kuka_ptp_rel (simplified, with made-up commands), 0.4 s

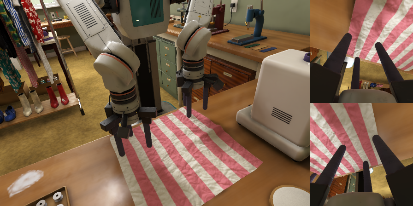R joints 110 27 27 61 -23 -68 5, 746 -366 812, 0 0 -100, 39 -92 0, 77. L joints 103 -15 40 48 -21 -75 101, 696 -116 812, 1 1 -100, 57 -82 0, 69. Torso joints 697. Camera 1149 -457 1202, -78 33 -54, 45 89 -10

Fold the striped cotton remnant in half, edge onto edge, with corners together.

R: PTP_REL {A1 11.97, A2 6.19, A3 -6.36, A4 18.38, A5 -5.71, A6 5.99, A7 8.37}
R: GRIP(81.0)
L: PTP_REL {A1 7.14, A2 2.05, A3 0.05, A4 12.04, A5 0.12, A6 4.39, A7 10.01}
L: GRIP(81.1)
